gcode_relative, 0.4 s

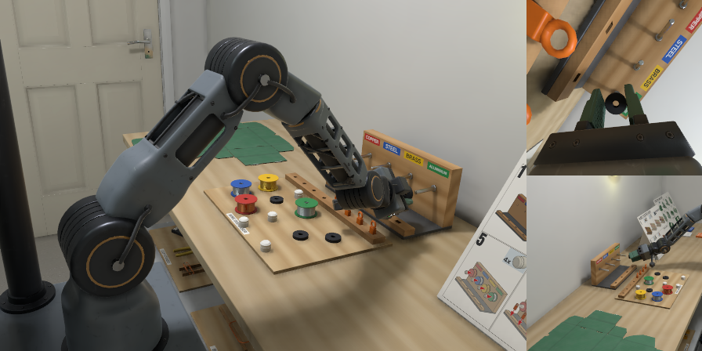R 686 111 889, 86 37 -35, -2 71 71, 33. Base. Camera -4 -639 1314, 40 84 -37, 90 -43 2

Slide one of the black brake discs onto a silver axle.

G91 G1 X24.6 Y0.1 Z-3.3 A0.0 B0.7 C-0.9 S0.6
